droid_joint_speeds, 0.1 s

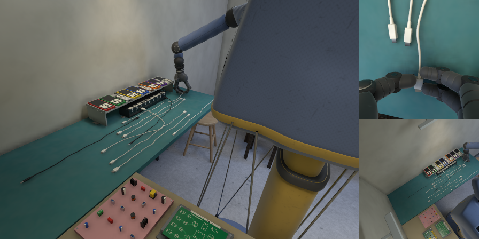R joints 82 61 -114 80 -68 -3 110, 681 -664 21, -13 -13 -98, 99 0 -13, 6, tips 0 -16 159, 15 10 160, -15 15 160. Torso joints 851. Base. Camera -7 686 629, 40 -77 -49, -87 -49 5

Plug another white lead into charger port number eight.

[0.07, -0.10, -0.07, 0.35, 0.00, -0.09, 0.33, 1.00, 0.000, 0.000, 0.000, 0.000, 0.000, 0.000, 0.000, -0.010, 0.001, 0.015, 0.000, 0.000, 0.00]
